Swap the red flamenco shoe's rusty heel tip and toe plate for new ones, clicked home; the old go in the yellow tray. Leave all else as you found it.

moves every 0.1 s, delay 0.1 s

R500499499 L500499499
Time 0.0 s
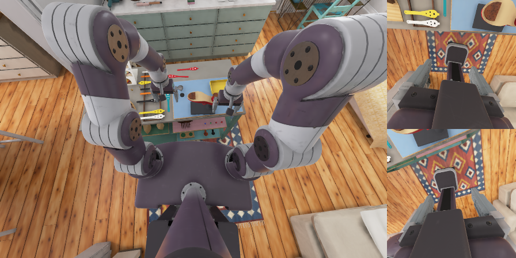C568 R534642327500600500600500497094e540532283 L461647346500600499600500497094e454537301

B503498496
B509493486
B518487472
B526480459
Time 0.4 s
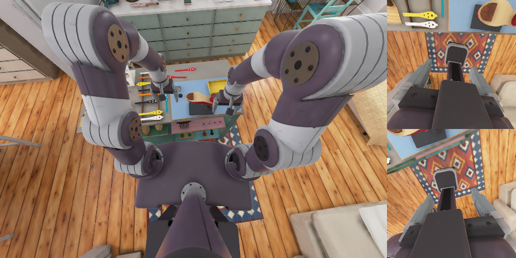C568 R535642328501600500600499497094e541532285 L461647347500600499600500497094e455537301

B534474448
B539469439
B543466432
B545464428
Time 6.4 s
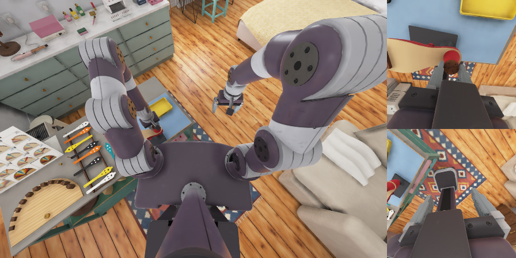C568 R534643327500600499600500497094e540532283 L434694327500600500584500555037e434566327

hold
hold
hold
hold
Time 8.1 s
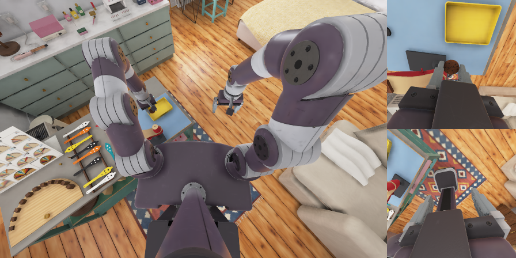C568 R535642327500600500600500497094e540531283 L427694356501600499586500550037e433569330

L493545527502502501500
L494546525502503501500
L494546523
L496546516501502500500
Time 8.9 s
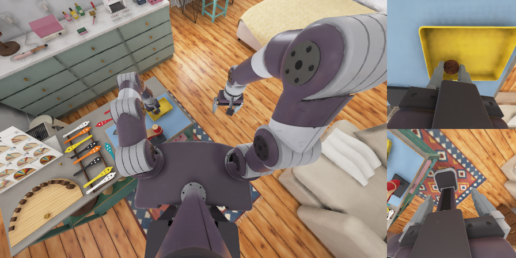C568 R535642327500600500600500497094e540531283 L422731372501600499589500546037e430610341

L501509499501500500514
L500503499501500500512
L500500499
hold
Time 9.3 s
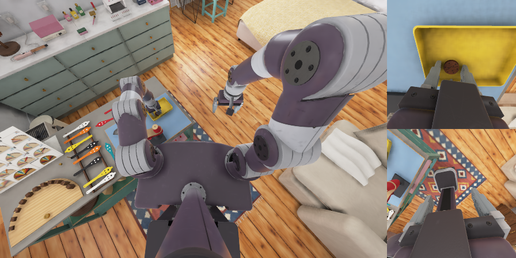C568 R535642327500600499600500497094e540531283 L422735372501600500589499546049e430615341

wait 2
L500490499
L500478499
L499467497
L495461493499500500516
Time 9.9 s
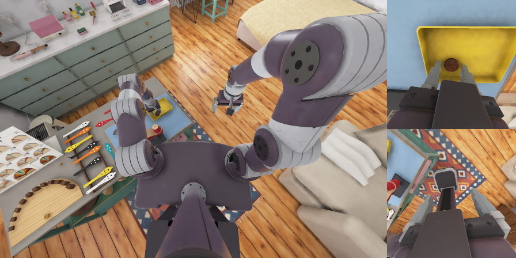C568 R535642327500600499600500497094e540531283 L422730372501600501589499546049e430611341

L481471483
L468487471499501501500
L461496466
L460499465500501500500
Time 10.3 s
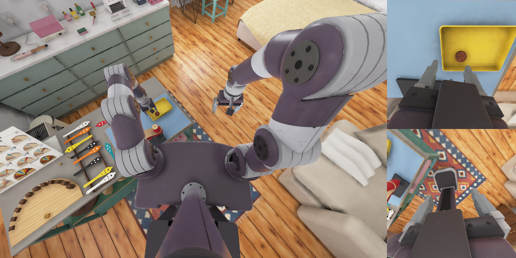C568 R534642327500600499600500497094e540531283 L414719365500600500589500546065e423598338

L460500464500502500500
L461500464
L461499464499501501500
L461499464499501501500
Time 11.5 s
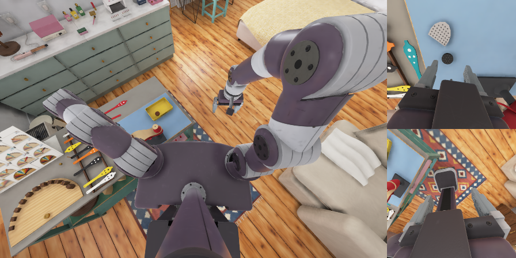C568 R535642327500600499600500497094e541531284 L364721322501600500592499540065e385599308

L498519497
L500512499
L501505500
L501502499
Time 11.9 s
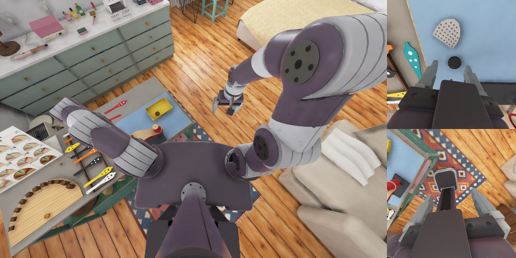C568 R535642327500600499600500497094e541531284 L362729319500600500592500540065e384607306

L501501499
hold
hold
hold
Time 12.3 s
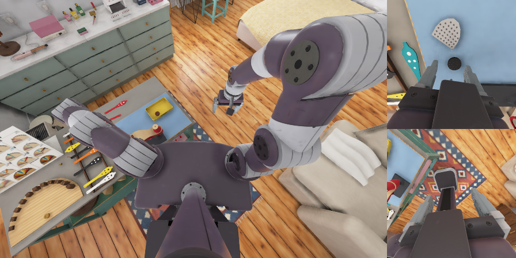C568 R535642327500600499600500497094e541531284 L362730320500600500592500540065e384608306

hold
L504503500
L507508501500500500487
L506512501
L503512500
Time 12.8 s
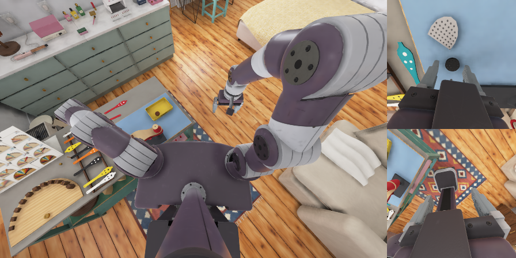C568 R535642327500600499600500497094e541531284 L363733320500600500592500540052e384609307

L501509499
L500504499
hold
L501499499
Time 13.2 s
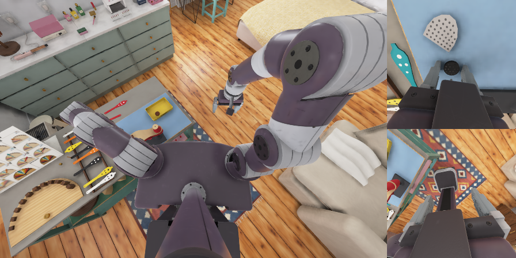C568 R535642327500600499600500497094e541531284 L364737320500600500592500540052e385614307

L501499499500500500460
L501499499500500500460
L501499500500500500460
L501499500500500500490
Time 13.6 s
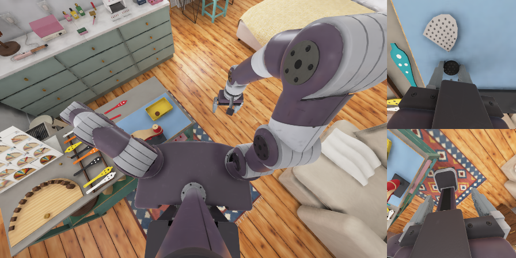C568 R535642327500600499600500497094e541531284 L364737320500600500592500540037e384614307

L500498499500500500490
L500498499501500500490
hold
hold
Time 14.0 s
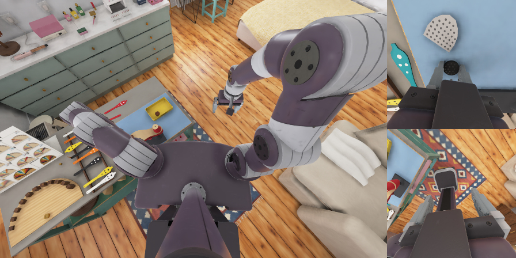C568 R535642327500600499600500497094e541531284 L364737320500600500592500540037e384614307

hold
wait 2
L501489499
L502477500
L505464501
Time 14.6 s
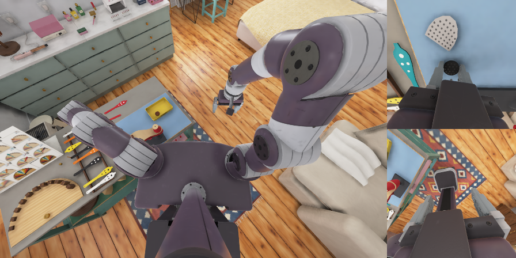C568 R535642327500600499600500497094e541531284 L364734320500600501592500540037e384612307

L510455503499499500500
L519453507499498499500
L527455512500498499500
L532457512500497499500
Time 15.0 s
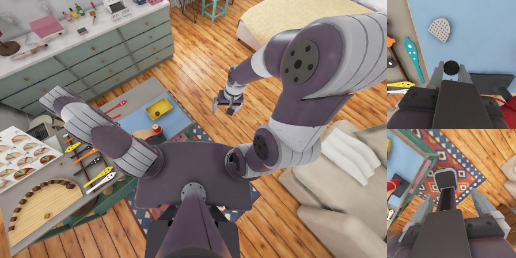C568 R535642327500600499600500497094e541531284 L369715323499600500591500542037e388594309

L535458509500497499500
L536458503500497499500
L537458498500497499500
L540462495500497499500
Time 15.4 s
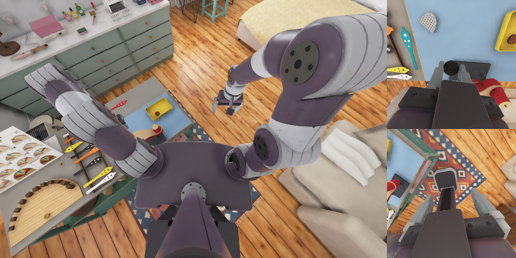C568 R535642327500600499600499497094e541532283 L384696326499600501589501546037e398575311

Re500501500 L545469494499497499500e528467501
L550478497499497499500
L553486500500497498500
L555493502500497499500
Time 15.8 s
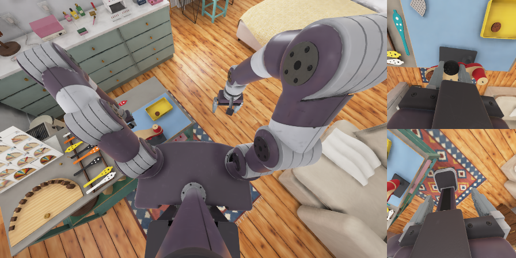C568 R535642327500600499600500497094e540532284 L403685325499600500586501550037e412560312

L556498504500497499500
L554501505499497499500
L550504505499497499500
Re500501500 L535510505e528510510
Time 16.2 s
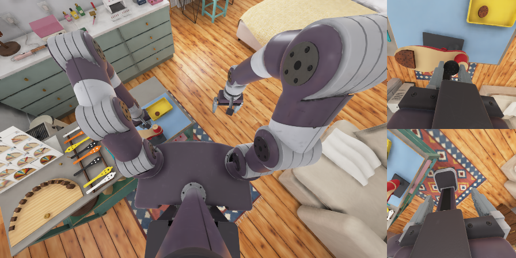C568 R535642327500600499600500497094e540532283 L427685325500600500584501554037e427558319

L518515503e512515513
L506512502e504513509
L501508500e500508506
L500503499e500504503
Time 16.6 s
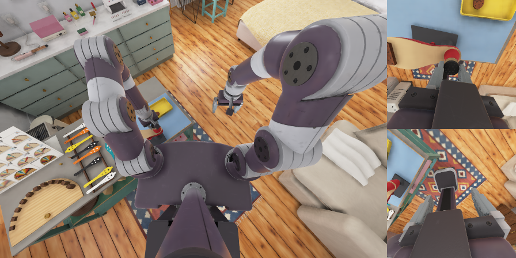C568 R534643327500600499600500497094e540532284 L434691327500600499584500555037e434563324

Le501501501
hold
hold
L500502499
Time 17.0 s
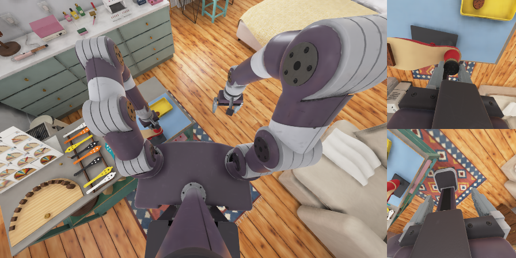C568 R535643327500600499600500497094e540532284 L434691327500600500583500555037e434564325

L500504499
L500504499
L500504499
L500504499
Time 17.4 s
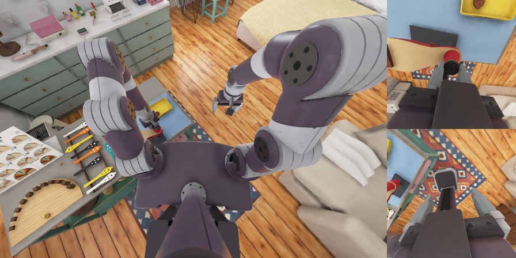C568 R535643327500600499600500497094e540532284 L434693327500600500584500555037e434566325

L500505499
L500507499
L500508499
L500509499
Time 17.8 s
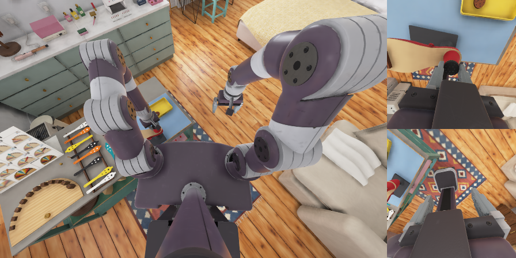C568 R534643327500600500600500497094e540532284 L433694327500600500583500555037e434567327

L500509499500500500500
hold
hold
hold
L500504499
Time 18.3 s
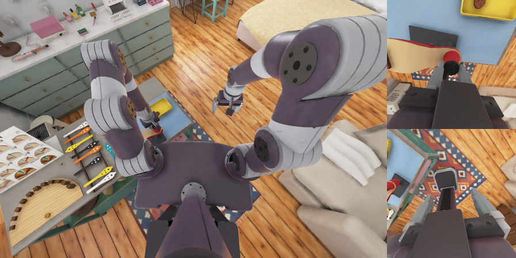C568 R534643327500600500600500497094e540532285 L433695328500600500583500555037e434568327

L500500499
L500499499
L500498499
hold
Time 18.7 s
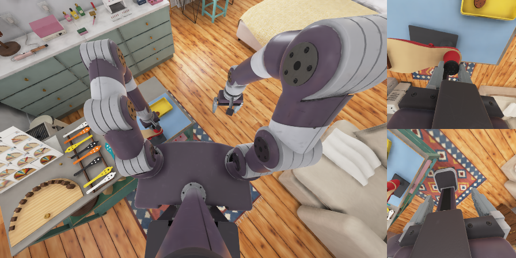C568 R535643327500600499600500497094e540532283 L434694327500600500583500555037e434567326

hold
L500499499
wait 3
L500499499500500500515
L500499499500500500512
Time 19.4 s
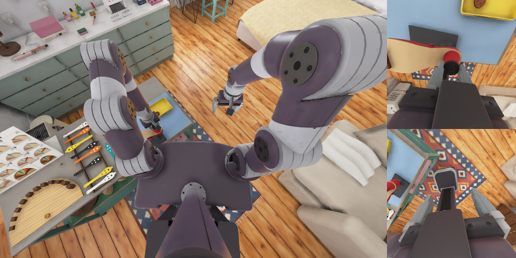C568 R535643327500600499600500497094e540532284 L434695327500600500583500555037e434567326

hold
hold
L500495498
L499485497
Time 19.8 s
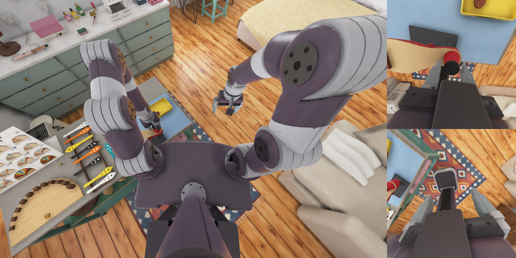C568 R535643327500600499600500497094e540532284 L434695327500600500583500555049e434567326

L492477494501500500530
L479476485
L467480476
L458489471
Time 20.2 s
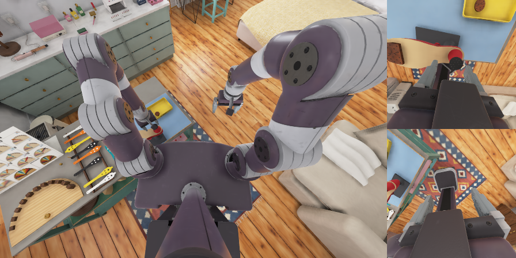C568 R534643327500600499600500497094e540532283 L429686324500600501584499555079e430559319

L453497470499500501500e460498472
L452500469e461501471
L456500471e466501471
Re500501500 L464502475e469503478
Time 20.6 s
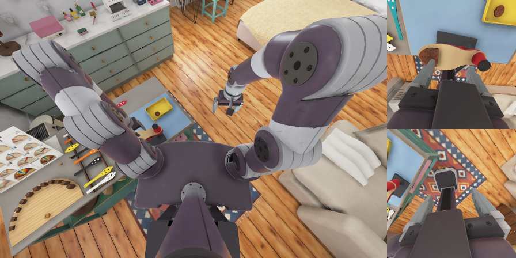C568 R535643327500600499600500497094e541532284 L410684311501600501584499555079e413557307

L474504482e478505485
L486507490e488507494
L495507497e494508500
L499505500e497506503
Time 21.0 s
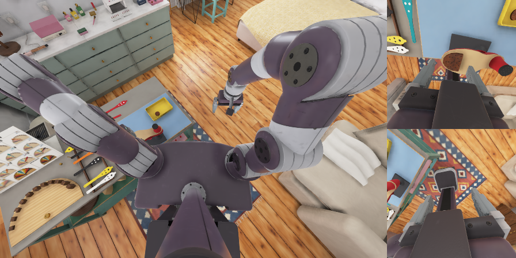C568 R535643327500600500600500497094e541532284 L399686304501600500584499555079e402559301

L501503500
hold
hold
hold
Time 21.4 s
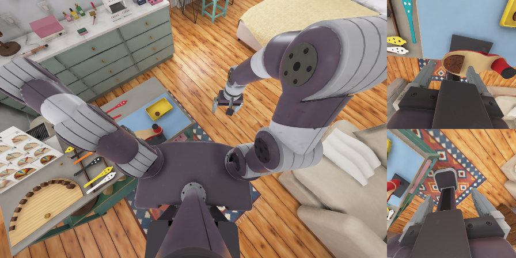C568 R535643327500600499600500497094e540532283 L398688304500600500583500555079e401561301

L502505499500500500490
L503511499
L503513500
L503512501
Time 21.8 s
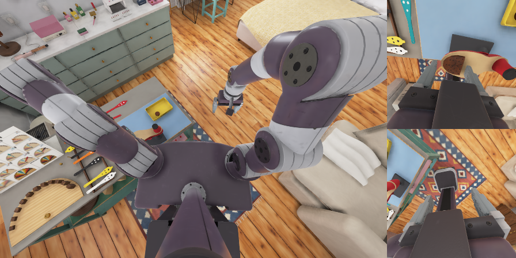C568 R535643327500600500600500497094e540532284 L398691304500600500584500555069e400563302

L502508501
L502503499
L502500499
hold
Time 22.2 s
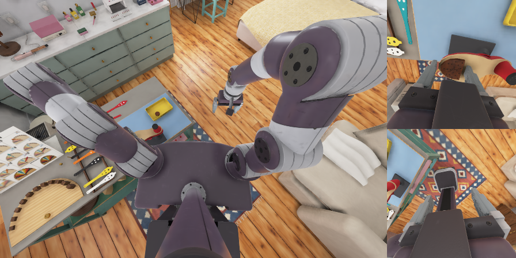C568 R535643327500600499600500497094e541532283 L399695304500600500583500555069e399567304

L501500499
L501500499500500500460
L501500499500500500460
L501500499500500501460
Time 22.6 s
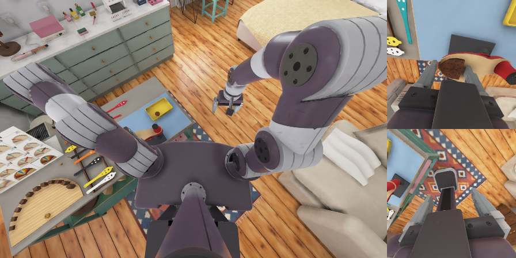C568 R535643327500600499600500497094e540532284 L399695304501600500583499555062e399567304

L501500499500500501490
L501500499500500500490
L501500499500500500490
hold
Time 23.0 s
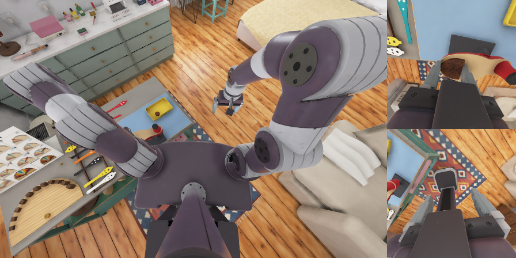C568 R535643327500600499600500497094e541532284 L399695304500600500583500555051e399567304

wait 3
L501496499
L501493499
L501489499
L502487500
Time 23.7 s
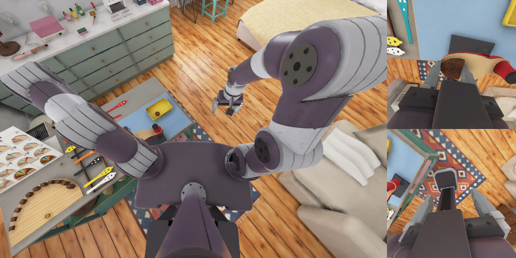C568 R535643327500600499600500497094e541532283 L399693304500600500583500555051e400566304

L504480505500502500500
L506475513500505500500
L512481528500511500500
L519491542500517500500
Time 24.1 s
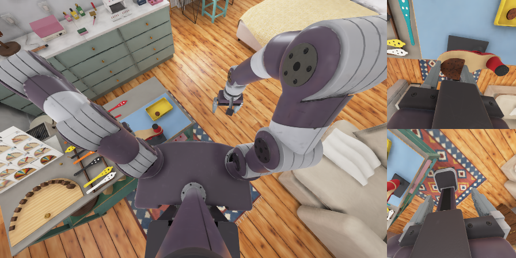C568 R535643327500600500600500497094e541532284 L401685309500600500586500550051e405559303

L521497550500520500500
L522500551500520500500
L523503550501520500500
L522505550501521499500
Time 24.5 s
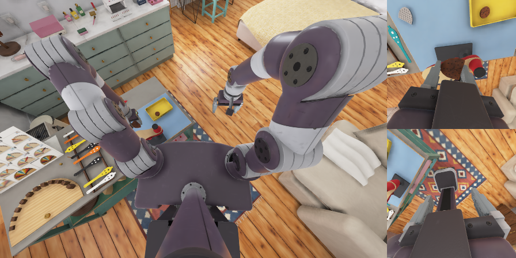C568 R535643327500600500600500497094e540532283 L409684330499600499597501523051e417558314

L522510549501521499500
L521515548501521500500
L520520546501521500500
L519525544501521499500
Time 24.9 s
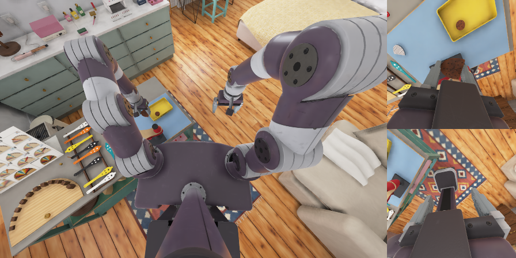C568 R535643327500600500600500497094e540532283 L418689351499600499600500491051e426565326

L517531541501521500500
L516534538502520500500
L516536537502520500500
L516536536501520500500
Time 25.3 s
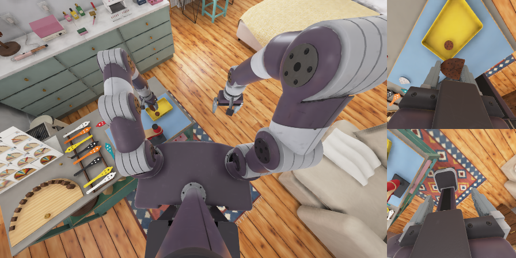C568 R535643327500600500600500497094e540532283 L425703369500600499592500461051e432581337

L515537536501520500500
L514538534502519500500
L510541524502513500500
L506542513502507500500
